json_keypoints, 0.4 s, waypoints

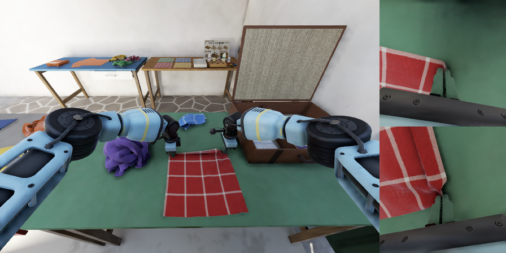R 607 -194 813, 0 1 -100, 100 5 0, 2. L 583 89 813, -1 -1 -100, 100 7 -1, 2. Base. Head 0 41. Camera 168 0 1377, 75 0 -66, 0 -100 0
{"right": {"points": [607.1, -195.7, 933.4, 595.9, -195.1, 813.4, 618.0, -193.9, 813.4]}, "left": {"points": [583.9, 90.1, 933.3, 594.3, 90.2, 813.2, 572.0, 88.7, 813.4]}, "base": [0.0, 0.0, 0.000], "head": [-0.001, 0.722]}

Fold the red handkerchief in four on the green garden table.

{"right": {"points": [583.7, -197.5, 949.9, 571.1, -196.7, 829.9, 595.4, -195.4, 829.8]}, "left": {"points": [560.9, 89.8, 948.5, 572.2, 90.0, 828.4, 547.2, 88.4, 828.7]}, "base": [-0.2, 0.0, 0.000], "head": [-0.001, 0.724]}
